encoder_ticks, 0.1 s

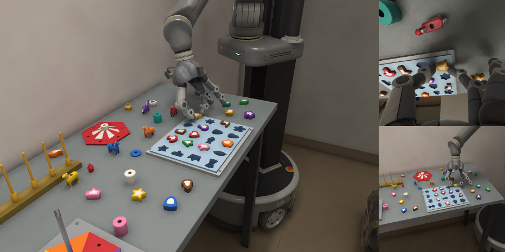R joints -54 35 -35 115 38 54 130, 473 279 838, -9 26 -96, -95 -32 0, 27, tips 0 -26 176, 30 111 167, 0 24 178, -30 111 167. Torso joints 705. Base. Camera 910 1042 1278, -41 -77 -49, -88 48 -2
1430,2447,1652,3361,2486,2662,3532,27,0,-26,176,30,111,167,0,24,178,-30,111,167,705,0,0,2048

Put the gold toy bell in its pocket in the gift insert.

1428,2443,1649,3361,2480,2666,3536,33,0,-30,176,30,111,168,0,27,178,-30,111,168,705,0,0,2048
